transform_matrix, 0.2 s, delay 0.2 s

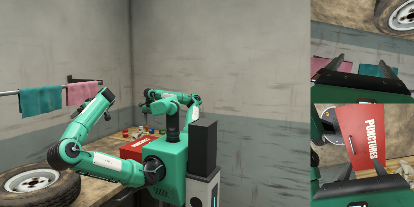R 375 -266 224, -1 0 -100, 100 0 -1, 66. L 456 261 384, 87 0 -50, -1 100 -1, 110. Base. Camera -547 1106 656, 53 -83 -17, -84 -54 -2
right matrix: 0.000 1.000 -0.006 0.375 1.000 0.000 0.001 -0.266 0.001 -0.006 -1.000 0.224; gripper: 0.066
left matrix: -0.498 -0.007 0.867 0.456 -0.009 1.000 0.003 0.261 -0.867 -0.006 -0.498 0.384; gripper: 0.110
base: 0.000 0.000 0.000

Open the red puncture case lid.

right matrix: 0.000 1.000 -0.007 0.336 1.000 0.000 0.000 -0.230 0.000 -0.007 -1.000 0.158; gripper: 0.040
left matrix: -0.497 -0.007 0.868 0.456 -0.009 1.000 0.003 0.261 -0.868 -0.006 -0.497 0.384
